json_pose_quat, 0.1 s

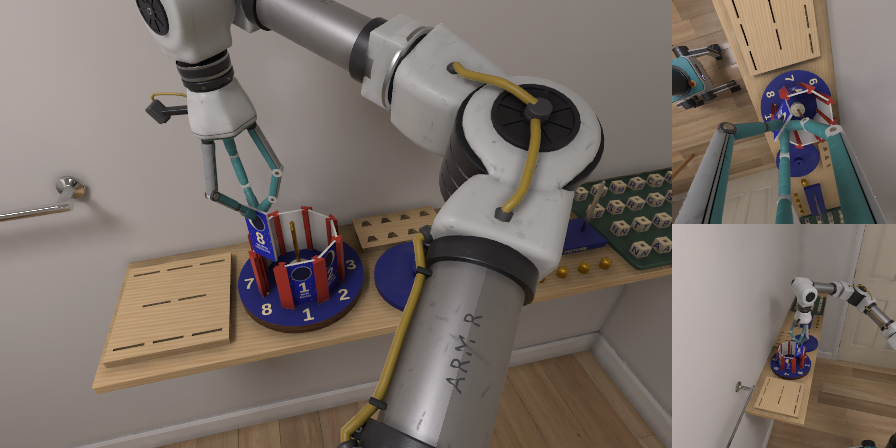R 605 -252 230, 6 -7 -100, 63 -77 9, 0, tips 0 -8 198, 4 4 199, -4 4 199. Base. Camera 101 -262 592, 75 -17 -64, -27 -96 -7
{"arm": {"position": [0.605, -0.252, 0.230], "rotation": [0.045, 0.940, 0.338, 0.015], "gripper": 0.000, "thumb": [0.000, -0.008, 0.198], "index": [0.004, 0.004, 0.199], "middle": [-0.004, 0.004, 0.199]}, "base": [0.000, 0.000, 0.000]}

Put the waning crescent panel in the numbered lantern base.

{"arm": {"position": [0.605, -0.253, 0.225], "rotation": [0.044, 0.940, 0.338, 0.013], "gripper": 0.026, "thumb": [0.000, 0.012, 0.190], "index": [-0.019, -0.012, 0.186], "middle": [0.020, -0.012, 0.186]}}
